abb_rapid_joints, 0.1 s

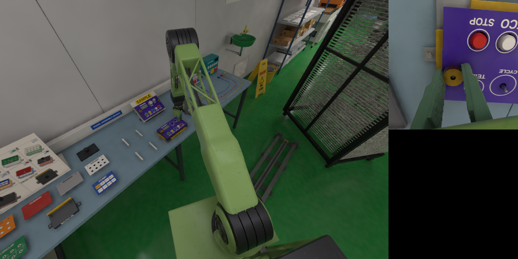R joints -1 61 97 0 22 133, 903 17 36, 0 0 -100, -75 67 0, 24. Torso joints 816. Base. Camera 14 171 934, 63 -20 -75, -30 -95 0
MoveAbsJ [-1.2,61.3,96.7,0.0,21.8,132.9], vmax, fine, tool0;
g_MoveTo 24.4;
Set_torso [815.6];
Set_base [0.0,0.0,0.0];

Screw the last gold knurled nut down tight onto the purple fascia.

MoveAbsJ [-1.2,61.3,96.7,0.0,21.8,133.4], vmax, fine, tool0;
g_MoveTo 34.6;
